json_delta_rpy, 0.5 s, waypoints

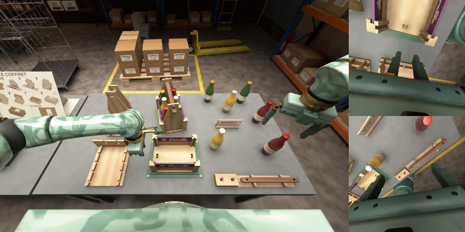R 360 -377 309, -1 0 -100, -48 -88 0, 110. L 353 142 140, 1 0 -100, -100 0 -1, 28. Base. Head 0 52. Camera 107 0 692, 62 0 -78, 0 -100 0

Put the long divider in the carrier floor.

{"right": {"position": {"x": -0.1, "y": 0.3, "z": 0.2}, "rotation": {"roll": -0.1, "pitch": 0.0, "yaw": 0.0}}, "left": {"position": {"x": 70.7, "y": 185.5, "z": -13.5}, "rotation": {"roll": 0.5, "pitch": -0.4, "yaw": 0.0}}}
